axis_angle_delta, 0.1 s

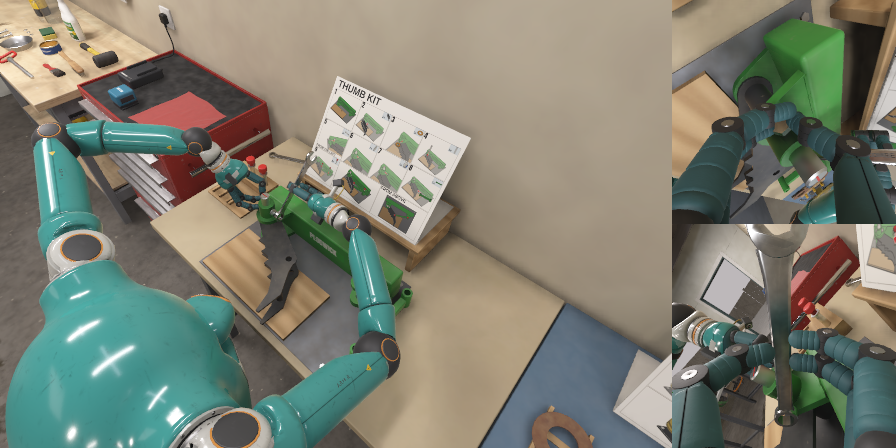R 542 190 184, 6 99 -8, 66 -10 -75, 11, tips 0 -16 130, 12 12 131, -12 12 131. L 472 272 128, 35 -43 -83, 79 -35 51, 0, tips 0 11 145, 12 3 143, -12 -15 146. Base. Camera 60 -404 900, 48 44 -75, 68 -73 0

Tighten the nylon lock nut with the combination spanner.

right position: -0.1 0.1 -0.1; rotation: 0.88 0.26 0.41 2.4; gripper: 0.0; thumb: 0.0 1.1 -0.7; index: 0.0 -0.9 -0.4; middle: 0.0 -0.8 -0.4
left position: 0.0 0.0 0.0; thumb: 0.0 -1.1 -0.5; index: 0.0 0.1 -0.1; middle: 0.0 1.7 -0.7
base: 0.0 0.0 0.0
